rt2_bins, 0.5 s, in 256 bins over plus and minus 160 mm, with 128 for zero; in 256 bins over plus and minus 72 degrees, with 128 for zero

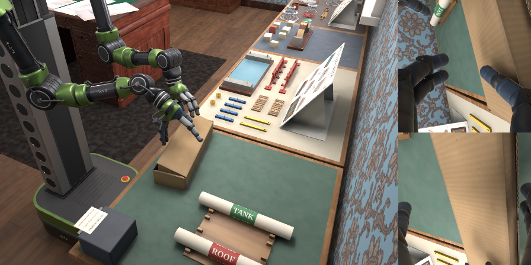R 629 -62 115, 40 -6 -91, -92 0 -40, 126, tips 0 -78 144, 12 76 145, -12 78 144. L 608 62 132, 75 -43 -50, -44 25 -86, 39, tips 0 28 145, 12 -28 147, -12 -28 146. Base. Camera 1053 -827 843, -33 71 -62, 90 43 2

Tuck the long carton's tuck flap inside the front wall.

0 129 134 128 133 153 141 0 128 128 128 128 129 128 128 128 128 128 129 113 128 128 129 173 128 128 129 128 128 128 128 128 128 128 128 128
